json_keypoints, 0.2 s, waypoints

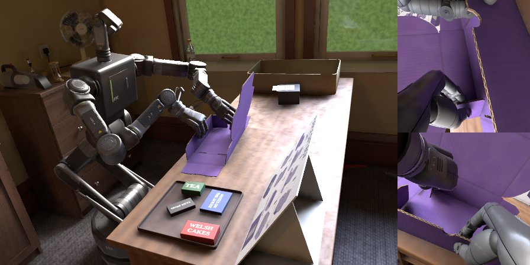R 528 -32 833, 6 26 -96, 100 1 6, 0, tips 16 33 123, 20 45 123, 7 46 123, -12 47 121, -28 49 110. L 633 93 830, 54 41 -74, -58 81 2, 0, tips 14 -40 124, 21 -51 126, 5 -53 124, -12 -54 121, -27 -49 109. Base. Camera 1109 -1167 1446, -42 80 -43, 90 41 -12
{"right": {"points": [520.6, -62.7, 948.7, 517.8, -31.6, 832.5, 537.7, -31.5, 833.7], "thumb": [16.3, 33.1, 123.3], "index": [20.4, 44.7, 123.4], "middle": [7.1, 45.8, 122.6], "ring": [-12.0, 47.1, 120.9], "little": [-27.6, 49.4, 109.7]}, "left": {"points": [568.7, 44.2, 918.5, 627.5, 101.3, 830.3, 639.2, 85.1, 829.8], "thumb": [14.1, -39.7, 124.0], "index": [21.0, -50.7, 125.7], "middle": [4.9, -52.6, 124.3], "ring": [-12.0, -53.9, 120.9], "little": [-27.4, -48.9, 109.3]}, "base": [0.0, 0.0, 0.000]}

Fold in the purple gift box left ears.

{"right": {"points": [520.3, -61.8, 948.7, 518.2, -30.5, 832.4, 538.2, -30.5, 833.8], "thumb": [20.9, 64.2, 109.3], "index": [18.7, 27.3, 113.5], "middle": [4.6, 38.0, 117.7], "ring": [-11.0, 43.1, 118.9], "little": [-27.7, 49.3, 109.7]}, "left": {"points": [568.7, 44.2, 919.2, 627.0, 100.4, 830.1, 638.6, 84.1, 829.7], "thumb": [20.0, -74.8, 104.4], "index": [18.5, -28.4, 114.5], "middle": [5.0, -44.4, 119.6], "ring": [-11.5, -49.5, 119.0], "little": [-27.9, -48.5, 109.2]}, "base": [0.0, 0.6, 0.000]}
